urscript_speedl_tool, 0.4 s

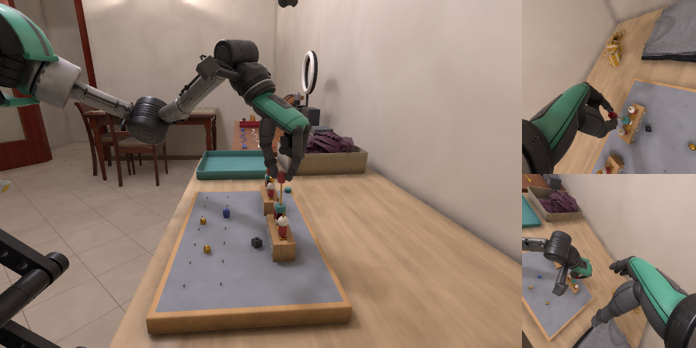R -19 -107 363, 0 100 0, 86 0 50, 96, tips 15 -12 123, 21 106 124, 4 106 125, -13 107 122, -28 104 102. L 40 147 447, 1 100 0, -86 0 51, 5, tips 15 -32 124, 16 -59 125, 7 -45 63, -10 -43 56, -22 -41 51. Camera 319, 0 32 95, 100 -1 0

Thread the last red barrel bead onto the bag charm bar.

speedl(in_tool([0.000, 0.000, 0.000, 0.00, 0.00, 0.00]), a=5) # right
rq_move(0) # right
set_thumb([0.000, 0.000, 0.000]) # right
set_index([0.000, 0.000, 0.000]) # right
set_middle([0.000, 0.000, 0.000]) # right
set_ring([0.000, 0.000, 0.000]) # right
set_little([0.000, 0.000, 0.000]) # right
speedl(in_tool([-0.001, -0.002, 0.062, 0.00, 0.00, 0.00]), a=5) # left
rq_move(255) # left
set_thumb([0.000, 0.000, 0.000]) # left
set_index([0.000, 0.000, 0.000]) # left
set_middle([0.000, 0.000, 0.000]) # left
set_ring([0.000, 0.000, 0.000]) # left
set_little([0.000, 0.000, 0.000]) # left
